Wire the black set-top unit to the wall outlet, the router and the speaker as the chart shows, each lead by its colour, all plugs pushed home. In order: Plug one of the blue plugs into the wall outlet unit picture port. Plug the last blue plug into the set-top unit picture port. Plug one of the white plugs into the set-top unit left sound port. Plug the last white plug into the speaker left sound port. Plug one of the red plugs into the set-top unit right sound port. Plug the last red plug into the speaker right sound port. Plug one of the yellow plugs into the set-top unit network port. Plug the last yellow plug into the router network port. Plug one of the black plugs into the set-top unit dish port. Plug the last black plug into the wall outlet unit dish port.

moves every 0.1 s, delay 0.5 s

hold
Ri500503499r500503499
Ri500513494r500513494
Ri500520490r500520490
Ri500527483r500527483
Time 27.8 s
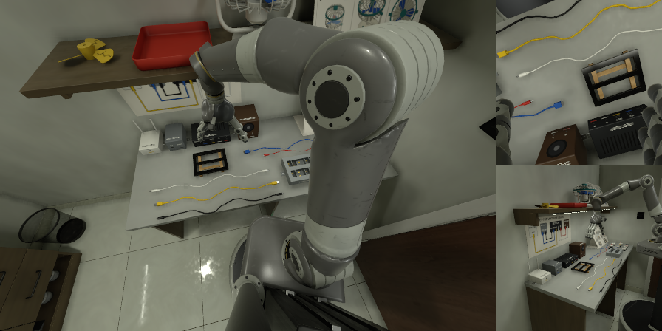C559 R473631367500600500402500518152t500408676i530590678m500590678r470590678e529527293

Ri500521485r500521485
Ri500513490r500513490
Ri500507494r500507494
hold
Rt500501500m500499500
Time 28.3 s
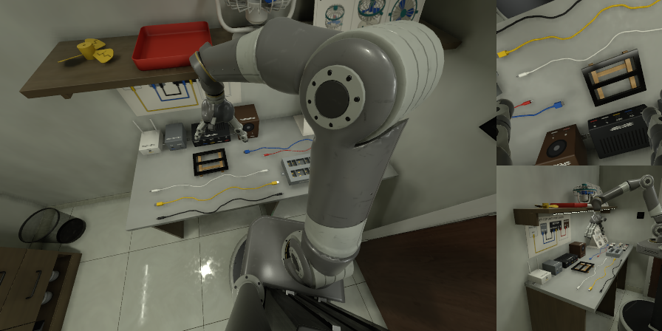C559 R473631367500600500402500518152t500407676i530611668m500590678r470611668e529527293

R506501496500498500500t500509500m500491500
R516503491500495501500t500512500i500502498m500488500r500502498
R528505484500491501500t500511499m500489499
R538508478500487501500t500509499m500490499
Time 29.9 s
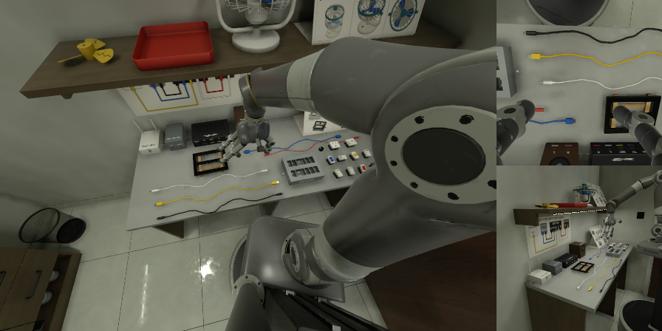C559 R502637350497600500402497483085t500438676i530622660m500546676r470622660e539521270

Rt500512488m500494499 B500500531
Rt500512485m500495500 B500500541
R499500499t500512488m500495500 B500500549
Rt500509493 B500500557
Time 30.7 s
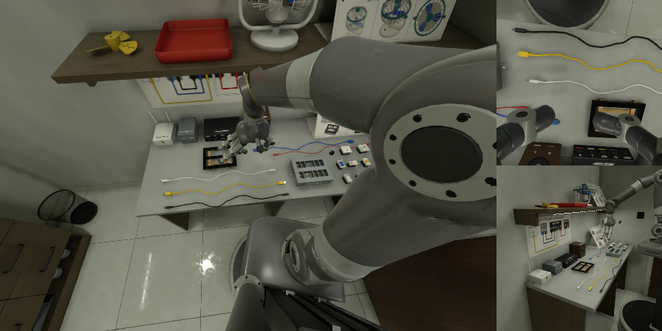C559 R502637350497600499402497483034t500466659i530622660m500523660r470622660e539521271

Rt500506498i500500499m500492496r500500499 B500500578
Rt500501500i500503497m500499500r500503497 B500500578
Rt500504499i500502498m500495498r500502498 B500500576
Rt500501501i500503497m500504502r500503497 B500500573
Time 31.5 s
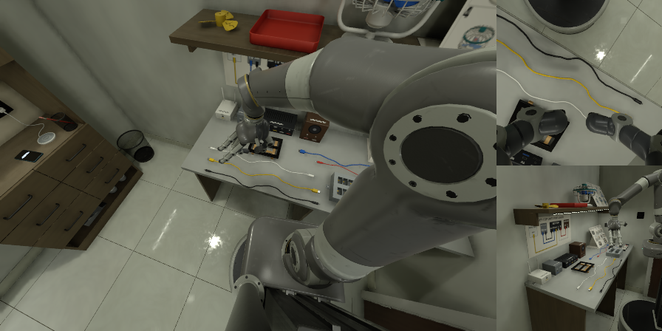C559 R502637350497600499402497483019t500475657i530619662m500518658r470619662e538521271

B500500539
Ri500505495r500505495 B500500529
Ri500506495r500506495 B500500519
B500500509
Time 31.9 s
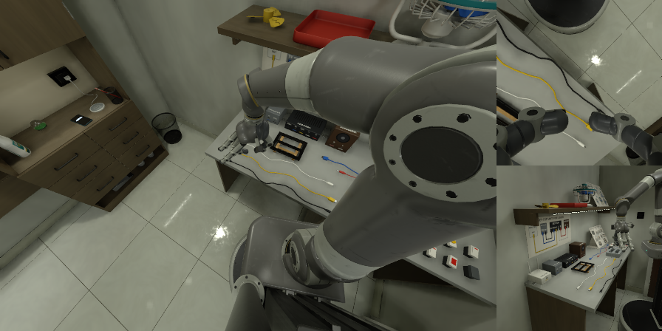C559 R502637350497600499402497483022t500476658i530617664m500521660r470617664e538521271

R501500501 B507500502
Ri500505496r500505496 B521500499
Ri500505496r500505496 B533500499
R501501503i500505496r500505496 B536500500
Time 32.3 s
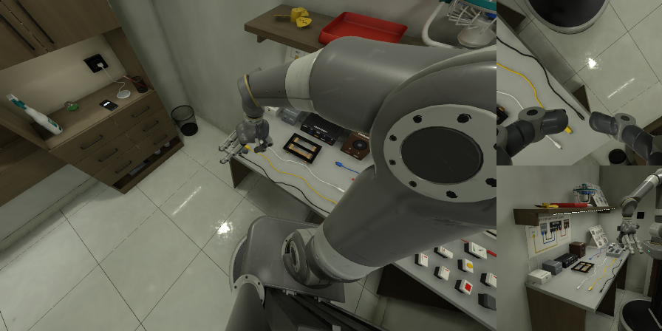C559 R502637350497600499402497483022t500476658i530616665m500521660r470616665e538521271

Ri500504496r500504496 B527500500
B512500500
hold
hold
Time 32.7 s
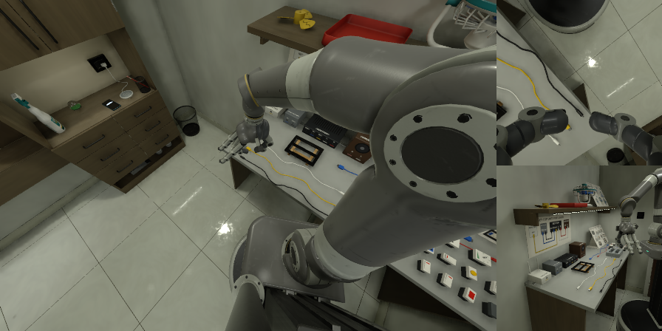C559 R502637350497600499402497483022t500476658i530621660m500521660r470621660e538521268

hold
hold
R500502500
R500508499e500509500
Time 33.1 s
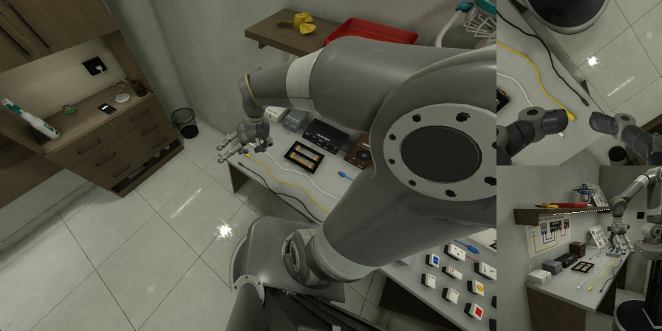C559 R502637350497600499402497483022t500476658i530624657m500521660r470624657e539521271

R500517500e500518499
R500523500e500522500
R500526500e500521503
R500523500e500520502
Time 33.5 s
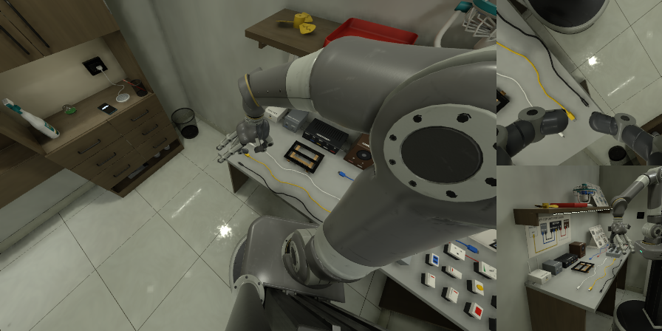C559 R502637350497600500402497483022t500476658i530624657m500521660r470624657e538520271

R500520500e500520500
R500519500e500520499
R500519500e500520499
R500517500e500520498
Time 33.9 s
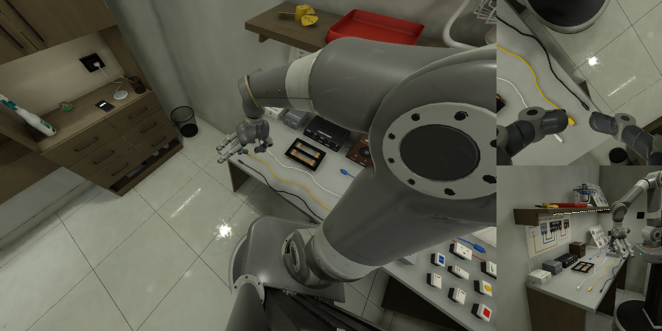C559 R502639350497600499402497483022t500476658i530624657m500521660r470624657e538521272

R501511500e500518496
hold
hold
hold
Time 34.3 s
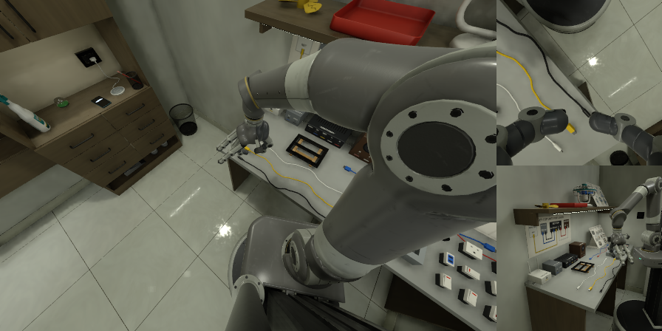C559 R502639350497600499402497483022t500476658i530624657m500521660r470624657e538520271

hold
hold
R510503500500498500500
R522506501500496500500
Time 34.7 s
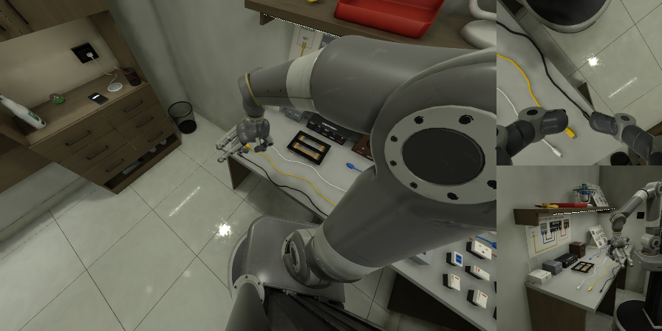C559 R502636350497600500402497483022t500476658i530624657m500521660r470624657e538521270

R534508502500494500500
R543510502500492500500
R550512503500490500500
R556514503500490500500
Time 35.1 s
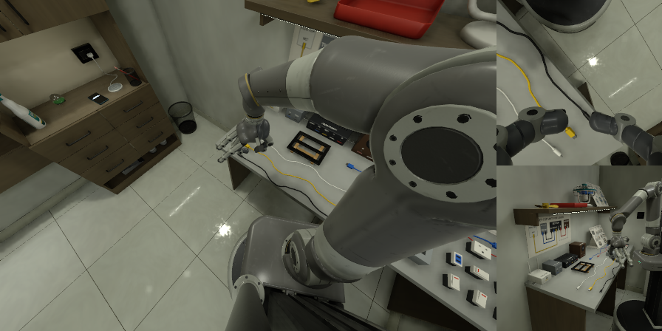C559 R504637350497600499402497482022t500476658i530624657m500521660r470624657e539521270

R558514503500490500500
R558514502500491499500
R558514503500493499500
R558514504500495499500
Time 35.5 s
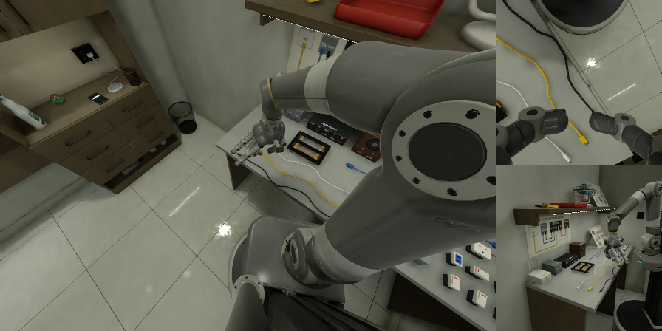C559 R522642351496600499405496470022t500476658i530624657m500521660r470624657e541521270

R558513504500496499500
R557513503500496499500
R557514503501495499500
R558513504501494499500
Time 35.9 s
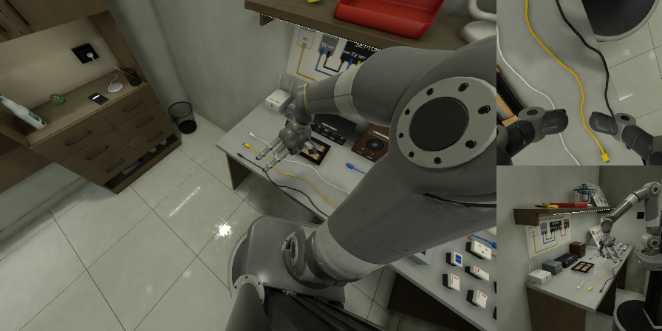C559 R548648352496600498410496457022t500476658i530624657m500521660r470624657e545521274

R558513504500494499500
R556513503500494499500
R544510502500495499500
R531506502501496499500e517506507
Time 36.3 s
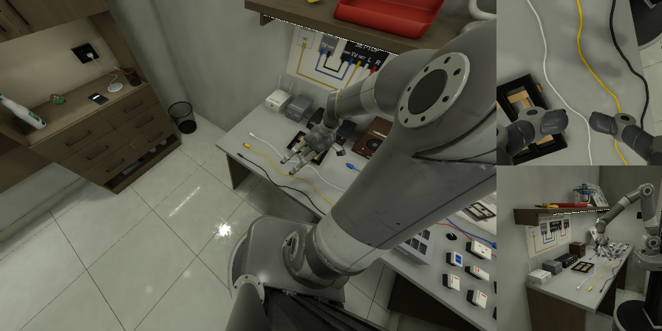C559 R573654354496600498413496450022t500476658i530624657m500521660r470624657e551523282

R524505502501497499500e522505501
R524505501500497499500e526506498
R527506501500497499500e530508496
R529507502501496500500e534510495
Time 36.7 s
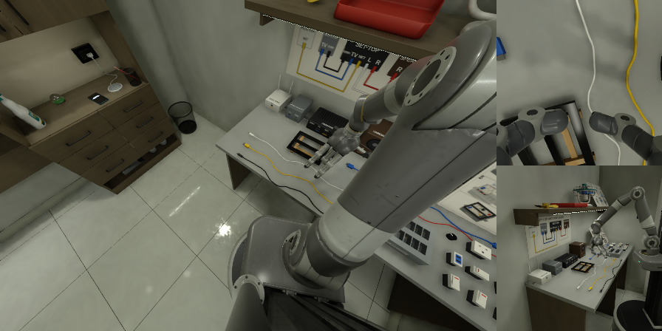C559 R597660355496600497418495442022t500476658i530624657m500521660r470624657e560528291

R532507502501496500500e537512493
R534507502500496500500e539515492
R537508502500495500500e543519489
R539509502500495500500e547523486
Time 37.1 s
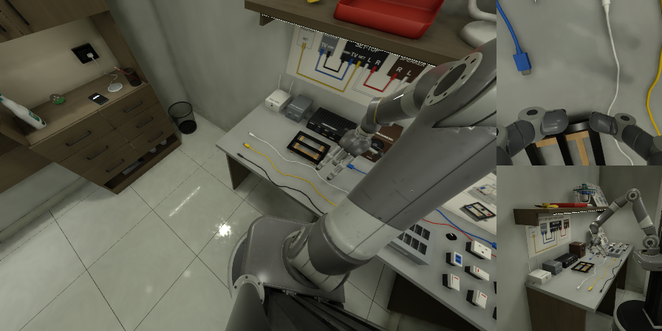C559 R608662355497600497421496438022t500476658i530624657m500521660r470624657e572531291

R535508501501496499500e541523485
R526506501501497499500e531519487
R512503501e517511493
R504501501
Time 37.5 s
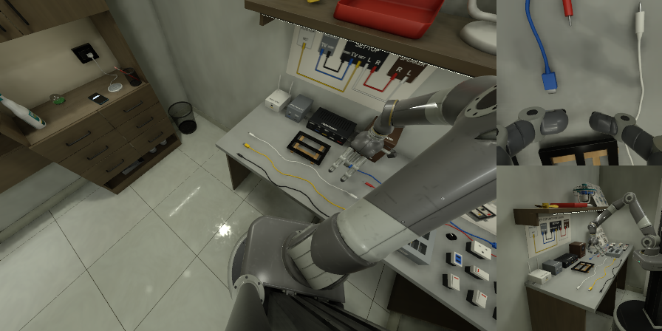C559 R623665356497600497426496433022t500476658i530624657m500521660r470624657e590538287

hold
hold
R499511499500502500500
R499521499500504500500
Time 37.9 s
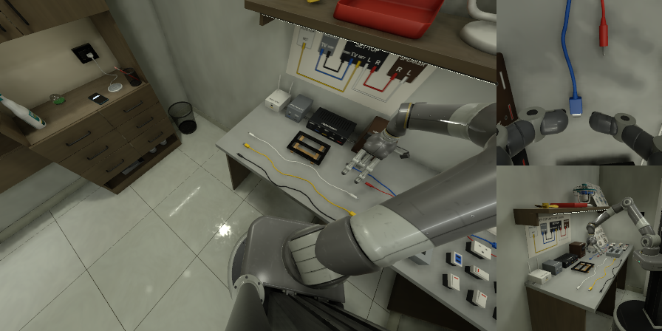C559 R635668357497600497430496429022t500476658i530624657m500521660r470624657e604546282

R500526499500505500500
R500526500500504500500
R500522499
R500516500
